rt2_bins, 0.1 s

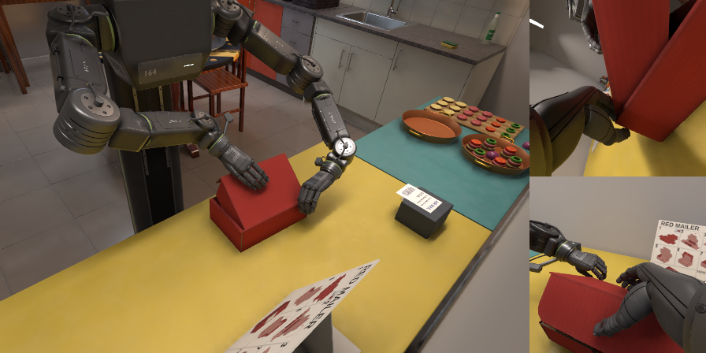R 428 70 148, 14 57 -81, 99 -6 13, 74, tips 16 -6 104, 18 81 105, 3 81 105, -10 81 102, -23 80 90. L 554 163 60, 27 -39 -88, 10 92 -38, 20, tips 12 -23 105, 18 -55 105, 3 -56 105, -10 -55 102, -23 -58 92. Base. Camera 979 -444 718, -56 56 -61, 66 75 8

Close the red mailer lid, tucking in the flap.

0 131 128 124 128 128 128 64 128 128 128 128 128 128 128 128 128 128 128 128 128 128 128 128 128 128 128 128 128 192 128 128 128 128 128 128 128 128 128 128 128 128 128 128 128 128 128 128
